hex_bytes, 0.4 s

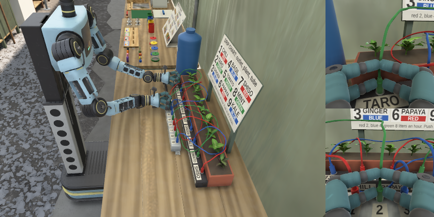R 90 848 1114, 100 1 8, 8 -2 -100, 0, tips 19 -5 108, 19 6 108, -19 11 108, -19 -11 108. L 153 847 1345, 100 0 -6, -6 1 -100, 0, tips 19 5 108, 19 -6 108, -19 -11 108, -19 11 107. Base. Camera 926, 2 63 77, 100 -3 0

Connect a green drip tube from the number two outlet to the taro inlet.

8037FF7FB800800800D108006E685E8009458968009068908006F08908048007FA800800800CEA80092486E8006AD8A28006F089D80090589D800800800
